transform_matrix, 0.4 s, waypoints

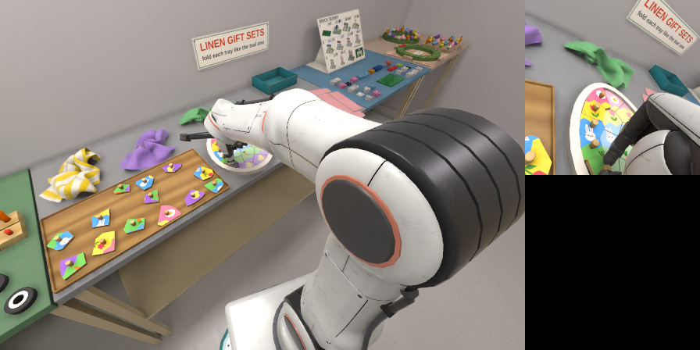R 601 56 49, 6 -2 -100, 97 -25 7, 0, tips 22 52 176, 23 80 178, 9 64 89, -15 61 80, -31 60 72. Base. Camera 16 132 583, 64 -21 -74, -31 -95 0
matrix: 0.250 0.966 0.064 0.601 0.968 -0.250 -0.022 0.056 -0.005 0.068 -0.998 0.049; gripper: 0.000; thumb: 0.022 0.052 0.176; index: 0.023 0.080 0.178; middle: 0.009 0.064 0.089; ring: -0.015 0.061 0.080; little: -0.031 0.060 0.072
base: 0.000 0.000 0.000

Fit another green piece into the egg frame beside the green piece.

matrix: 0.250 0.966 0.065 0.600 0.968 -0.249 -0.021 0.058 -0.004 0.068 -0.998 0.045; thumb: 0.023 0.061 0.173; index: 0.025 0.071 0.175; middle: 0.009 0.063 0.090; ring: -0.014 0.061 0.080; little: -0.030 0.059 0.073
